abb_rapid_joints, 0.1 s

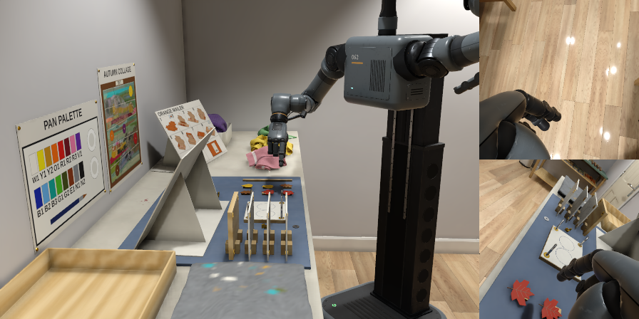R joints -8 50 -27 139 38 -63 2, 398 -145 125, 0 0 -100, 67 74 0, 71, tips 17 -13 122, 29 105 124, 6 44 75, -13 40 67. L joints -48 102 55 79 104 -100 91, 401 629 406, 15 -61 -78, 17 -76 63, 96, tips 17 13 122, 29 -106 123, 6 -107 125, -18 -107 121. Torso joints 735. Base. Camera 1276 1236 557, -44 -86 -26, -89 46 -2
T_ROB_R: MoveAbsJ [-8.2,50.5,-27.0,139.3,37.7,-63.0,1.8], vmax, fine, tool0;
T_ROB_R: g_MoveTo 70.9;
T_ROB_R: Set_thumb [16.9,-12.9,121.9];
T_ROB_R: Set_index [29.0,104.9,123.5];
T_ROB_R: Set_middle [5.6,44.0,75.2];
T_ROB_R: Set_ring [-13.1,40.0,67.0];
T_ROB_L: MoveAbsJ [-48.3,102.5,55.2,78.9,104.3,-99.6,90.8], vmax, fine, tool0;
T_ROB_L: g_MoveTo 96.0;
T_ROB_L: Set_thumb [16.9,12.7,121.9];
T_ROB_L: Set_index [29.1,-106.0,123.5];
T_ROB_L: Set_middle [5.6,-106.9,124.6];
T_ROB_L: Set_ring [-18.0,-107.0,121.0];
Set_torso [735.2];
Set_base [0.0,0.0,0.0];

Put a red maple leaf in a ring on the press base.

T_ROB_R: Set_thumb [16.8,-12.7,121.9];
T_ROB_R: Set_index [29.1,105.0,123.5];
T_ROB_R: Set_middle [5.6,43.5,74.5];
T_ROB_R: Set_ring [-13.0,40.6,66.8];
T_ROB_L: MoveAbsJ [-48.3,102.3,55.2,79.1,104.1,-99.4,90.6], vmax, fine, tool0;
